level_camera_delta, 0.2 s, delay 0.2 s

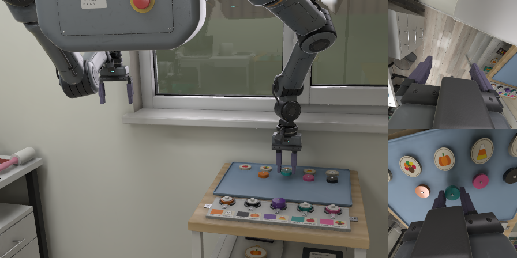R 293 545 1420, 0 100 0, 96 0 -29, 37. L -293 321 1593, 0 100 0, 99 0 -13, 94. Base. Camera 586, -1 27 96, 100 4 0

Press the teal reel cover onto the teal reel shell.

R503490415500499501491 L500501499500500500500 B500500500
